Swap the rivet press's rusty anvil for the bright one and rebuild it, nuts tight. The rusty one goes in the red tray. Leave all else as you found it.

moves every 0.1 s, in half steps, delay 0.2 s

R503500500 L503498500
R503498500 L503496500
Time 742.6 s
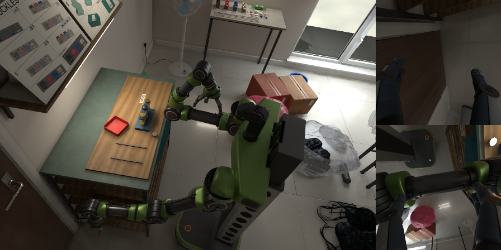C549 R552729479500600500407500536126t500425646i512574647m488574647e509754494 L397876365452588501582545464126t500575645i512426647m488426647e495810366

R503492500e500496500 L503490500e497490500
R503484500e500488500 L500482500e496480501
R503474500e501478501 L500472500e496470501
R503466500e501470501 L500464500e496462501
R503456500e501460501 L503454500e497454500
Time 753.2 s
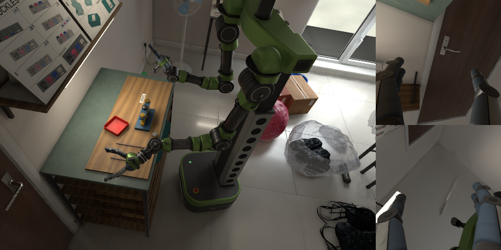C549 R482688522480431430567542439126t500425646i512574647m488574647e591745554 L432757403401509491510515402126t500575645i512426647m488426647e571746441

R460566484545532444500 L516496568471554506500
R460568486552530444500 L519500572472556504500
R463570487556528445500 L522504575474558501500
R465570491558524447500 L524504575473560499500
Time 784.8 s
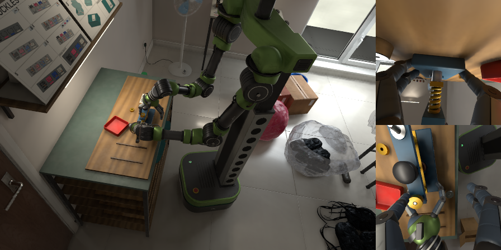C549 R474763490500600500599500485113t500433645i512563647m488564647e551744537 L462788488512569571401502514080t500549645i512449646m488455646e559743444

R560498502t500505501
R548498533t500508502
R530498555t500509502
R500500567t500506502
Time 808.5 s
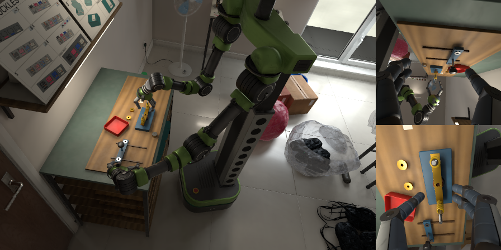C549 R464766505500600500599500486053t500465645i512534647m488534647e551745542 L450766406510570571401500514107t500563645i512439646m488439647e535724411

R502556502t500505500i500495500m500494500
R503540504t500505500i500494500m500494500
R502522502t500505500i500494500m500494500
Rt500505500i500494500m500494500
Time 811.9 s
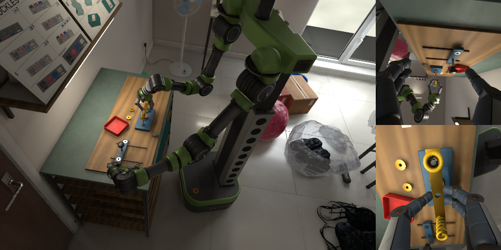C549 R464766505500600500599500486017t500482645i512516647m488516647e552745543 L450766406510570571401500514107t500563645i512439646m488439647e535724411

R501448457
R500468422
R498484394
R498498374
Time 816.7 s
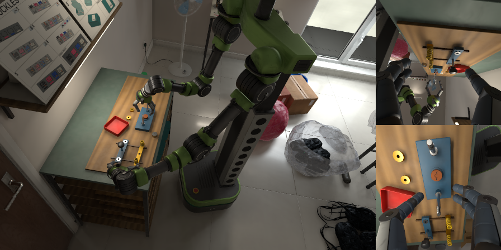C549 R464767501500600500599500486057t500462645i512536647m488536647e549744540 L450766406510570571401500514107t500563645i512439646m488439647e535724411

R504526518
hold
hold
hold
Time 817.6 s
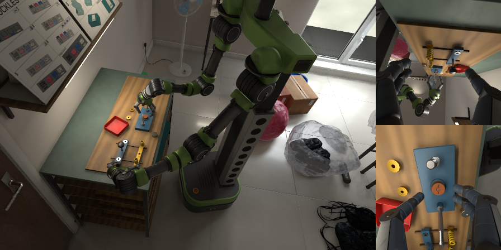C549 R464776505500600500599500486052t500465645i512534646m488534647e554746544 L450766406510570571401500514107t500563645i512439646m488439647e535724411

R503534505t500505500i500496500m500496500
R503526504t500505500i500495500m500496500
R500516502t500505500m500496500
Rt500505500i500496500m500496500
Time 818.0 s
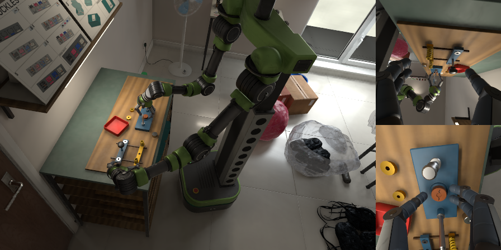C549 R464781506500600500599500486041t500470645i512529646m488528646e555746545 L450766406510570571401500514107t500563645i512439646m488439647e535724411

Rt500505500i500496500m500496500
Rt500504500i500496500m500496500
Rt500504500i500496500m500496500
Rt500504500i500496500m500501500
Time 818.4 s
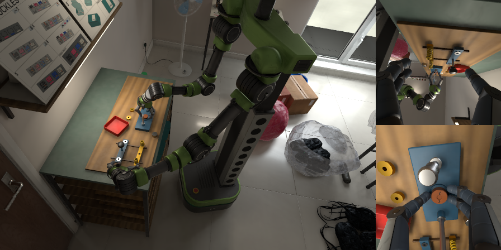C549 R464783506500600500599500486031t500476645i512524646m488524646e556746545 L450766406510570571401500514107t500563645i512439646m488439647e535724411

Rt500499500i500496500m500501500
Rt500499500i500496500
Rt500504499i500499500m500498500
Rt500511497i500494498m500492498
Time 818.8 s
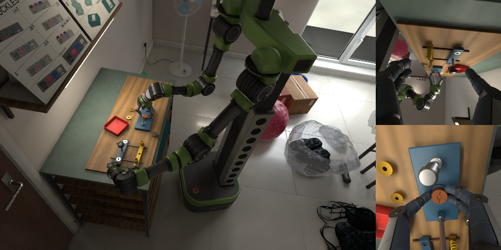C549 R464783506500600500599500486028t500477646i512520647m488524647e556746545 L450766406510570571401500514107t500563645i512439646m488439647e535724411

Rt500517494i500489496m500488496
Rt500517493i500487495m500487496
Ri500486495m500486496
Rt500515494i500485495
hold
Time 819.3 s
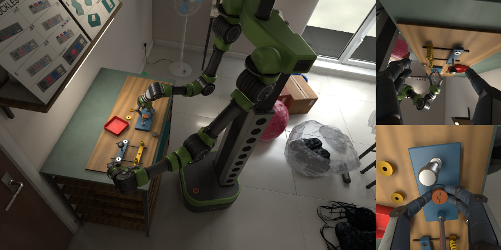C549 R464783506500600500599500486024t500481645i512521647m488522646e556746545 L450766406510570571401500514107t500563645i512439646m488439647e535724411

hold
R502488502
R502476502
R493458497
R480444492500498500500i500489496m500485495
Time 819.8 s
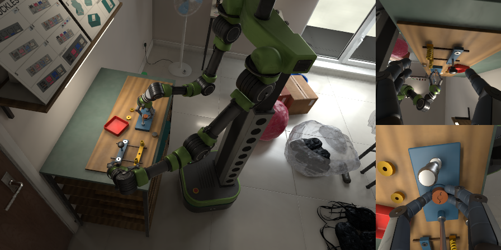C549 R464783506500600500599500486023t500481644i512519646m488523647e556746545 L450766406510570571401500514107t500563645i512439646m488439647e535724411

R453434479500490500500
R428434466500482500500
R403448455500474500500
R389468448500472500500
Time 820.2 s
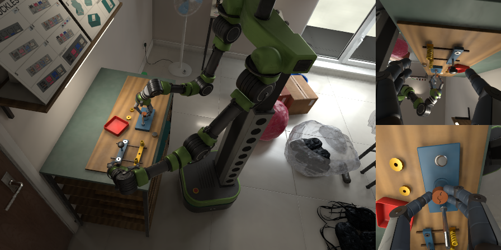C549 R461775505500600500599500488022t500481644i512518646m488523647e551745543 L450766406510570571401500514107t500563645i512439646m488439647e535724411

R382496445500470500500
R383516447498472500500
R394528451498474500500
R407530458498478502500
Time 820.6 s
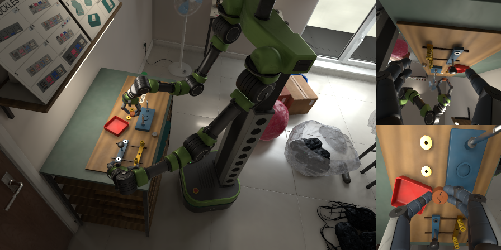C549 R443769496501600501600499503022t500481644i512518646m488523647e534739535 L450766406510570571401500514107t500563645i512439646m488439647e535724411

R432524469498482502500
R453516479498488502500
R476510491
hold
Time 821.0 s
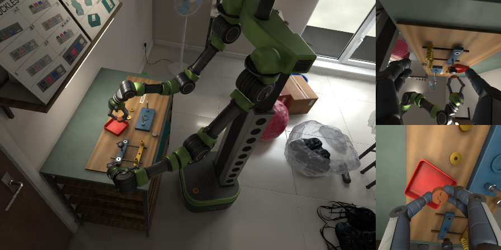C549 R427774488501600501599499517022t500481644i512518646m488523647e521730529 L450766406510570571401500514107t500563645i512439646m488439647e535724411

hold
hold
hold
R495510505
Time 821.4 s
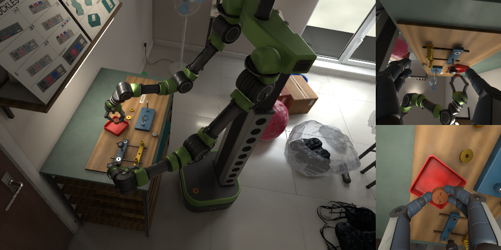C549 R423775487501600500598499519022t500481644i512518646m488523647e518728528 L450766406510570571401500514107t500563645i512439646m488439647e535724411

R491524508
R492544510
R495554507
R499552504
R501540504
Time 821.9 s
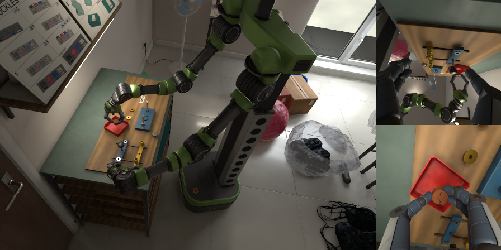C549 R422779488501600500598499519022t500481644i512518646m488523647e518728528 L450766406510570571401500514107t500563645i512439646m488439647e535724411

R502522502
hold
Rt500514496
hold
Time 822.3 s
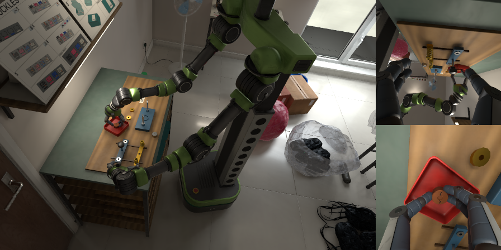C549 R422787488501600500598499519022t500481644i512518646m488523647e518728528 L450766406510570571401500514107t500563645i512439646m488439647e535724411

hold
R503500504t500507497i500494498m500492497
Rt500500499i500500501m500500501
R501500504t500499499i500502500m500502500
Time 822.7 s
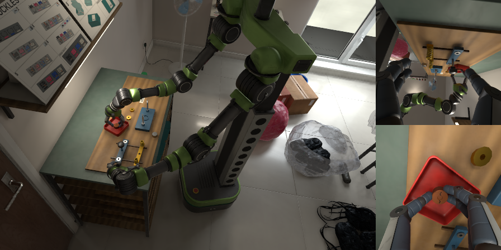C549 R422787488500600500598499519022t500481645i512518646m488523646e518728528 L450766406510570571401500514107t500563645i512439646m488439647e535724411

R500498502t500498500i500503500m500503500
R502486502t500497500i500504500m500504500
R502472502t500491500i500509500m500507500
R508452500t500485501i500516500m500513500
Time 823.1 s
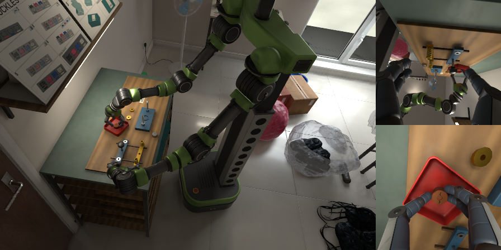C549 R422787488500600500598499519027t500479645i512520646m488525647e518728528 L450766406510570571401500514107t500563645i512439646m488439647e535724411

R516438499t500487501m500510500
R542430493500504500500
R567428490500508500500t500496500
R595432484500514500500
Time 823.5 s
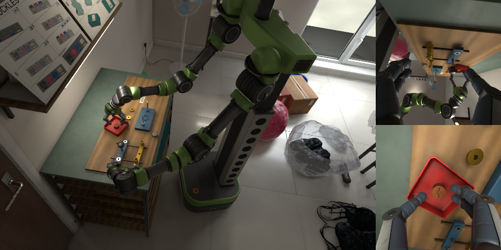C549 R422781488500600500598500519052t500466646i512533647m488535647e518728528 L450766406510570571401500514107t500563645i512439646m488439647e535724411

R609436482500516500500
R607444482500518500500
R596456482500516498500
R581476485500516498500
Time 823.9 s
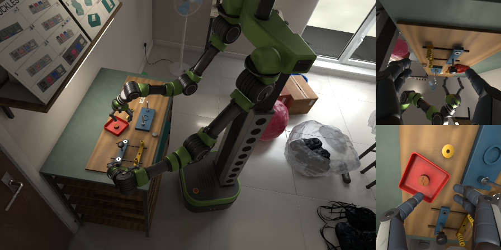C549 R435770485500600500599500513058t500462646i512537646m488537647e527734529 L450766406510570571401500514107t500563645i512439646m488439647e535724411

R573498487500514498500
R579522488502514500500
R593540485502516500500
R609554482500518500500
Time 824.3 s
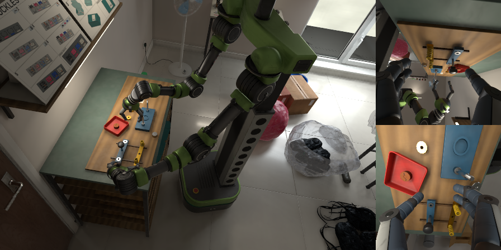C549 R450765482500600500600500504058t500462646i512537646m488537647e535738529 L450766406510570571401500514107t500563645i512439646m488439647e535724411

R616558480500518500500
R610556481500518500500
R597550484500516498500
R573536489500512498500
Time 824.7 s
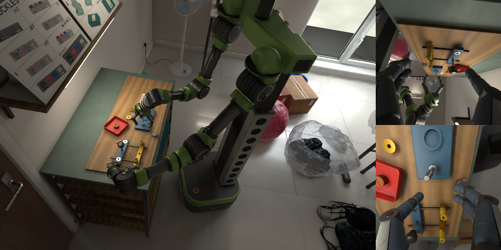C549 R467773478500600500600500494058t500462646i512537646m488537647e547742533 L450766406510570571401500514107t500563645i512439646m488439647e535724411

R551526491500508498500
R530514496
hold
hold
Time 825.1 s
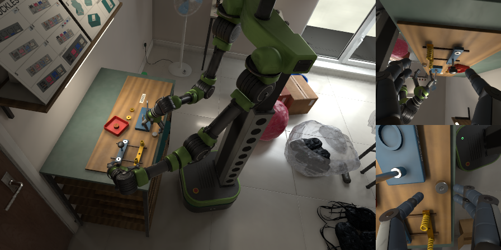C549 R480780476500600500599500486058t500462646i512537646m488537647e554745536 L450766406510570571401500514107t500563645i512439646m488439647e535724411

hold
hold
R500508502t500505500i500495500m500495500
R500516502
R501530504t500505500i500495500m500495500
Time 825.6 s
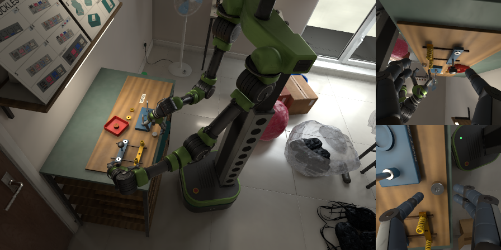C549 R482781475501600500599499485058t500462646i512537646m488537647e555745536 L450766406510570571401500514107t500563645i512439646m488439647e535724411

R501538504t500505500i500495500m500495500
R501536504t500505500i500495500m500495500
R500528502t500505500i500495500m500494500
R500516502t500505500i500495500m500494500
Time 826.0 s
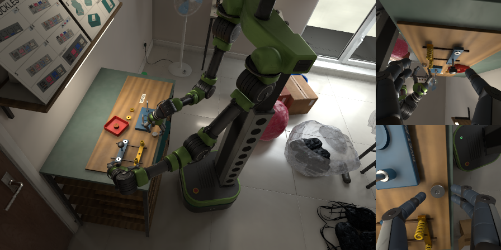C549 R482785475501600500599499486047t500467646i512531647m488532647e555745537 L450766406510570571401500514107t500563645i512439646m488439647e535724411

Rt500506500i500495500m500494500
Rt500505500i500495500m500494500
Rt500506500i500495500m500494500
Rt500506500i500495500m500494500
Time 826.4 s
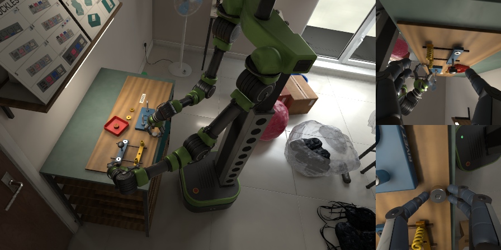C549 R481789475501600500599499485034t500474646i512525647m488525647e556745537 L450766406510570571401500514107t500563645i512439646m488439647e535724411

Rt500501500i500495500m500497500
Ri500495500m500499499
Rt500506498i500498499m500495498
Rt500514496i500494498m500491497
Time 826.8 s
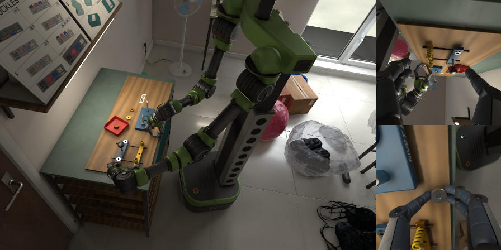C549 R481789476501600500599499485026t500478646i512521647m488521648e556745537 L450766406510570571401500514107t500563645i512439646m488439647e535724411

Rt500516495i500493497m500489497
Rt500514495i500492497
Ri500491497m500488496
R502492502i500490497
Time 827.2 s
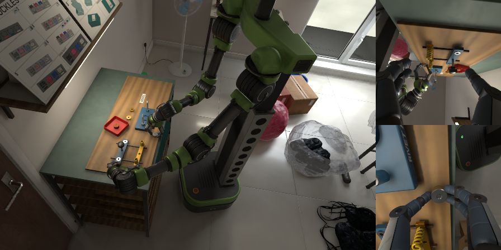C549 R481789476501600500599499485024t500480646i512520647m488521647e556745537 L450766406510570571401500514107t500563645i512439646m488439647e535724411

R502480502t500513495m500487496
R499458506
R493436516t500514495
R486414530i500489497m500486496
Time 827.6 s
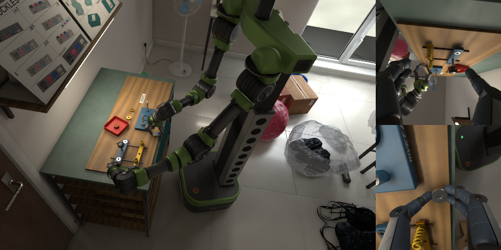C549 R481788476501600500599499485023t500480645i512520646m488521647e556745537 L450766406510570571401500514107t500563645i512439646m488439647e535724411

R478398541t500516494i500488496m500485495
R474390552t500517493i500487495m500484494
R469388558
R468400560
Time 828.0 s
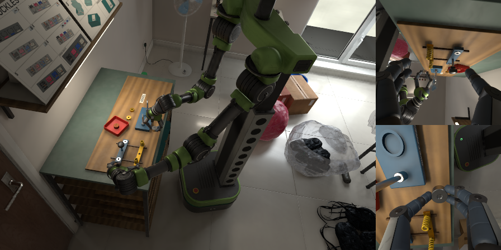C549 R479775479501600500599499485023t500480645i512520647m488521647e554745537 L450766406510570571401500514107t500563645i512439646m488439647e535724411

R469420559m500484495
R473452555
R476488550
R476524550
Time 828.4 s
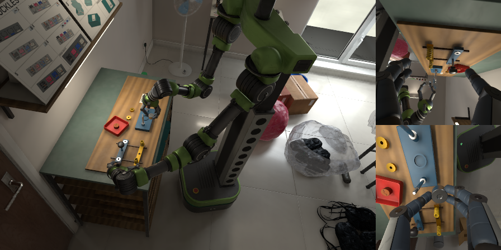C549 R474759489500600500599499485023t500480645i512520646m488520647e549744536 L450766406510570571401500514107t500563645i512439646m488439647e535724411

R475556554
R475574554
R474582552
R479578545
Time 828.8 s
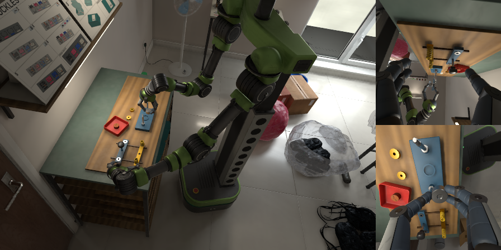C549 R469760497501600500599499486023t500480645i512520646m488521647e549744539 L450766406510570571401500514107t500563645i512439646m488439647e535724411

R485570534
R491558524
R497544513
R499530506
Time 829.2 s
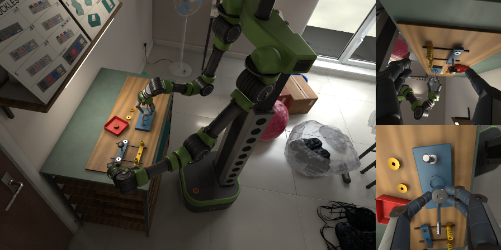C549 R465774504501600500599499485023t500481645i512520646m488521647e553745543 L450766406510570571401500514107t500563645i512439646m488439647e535724411

hold
hold
hold
hold
